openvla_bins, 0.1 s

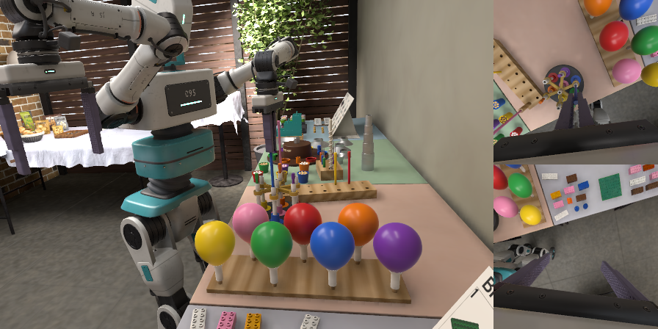R -339 -15 633, 8 95 29, -56 28 -78, 128. L 76 -53 1071, 8 95 29, -48 29 -83, 10. Base. Camera 550, -8 -95 -29

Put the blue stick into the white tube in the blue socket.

128 128 128 128 128 128 255 128 130 129 128 128 128 1 128 128 128
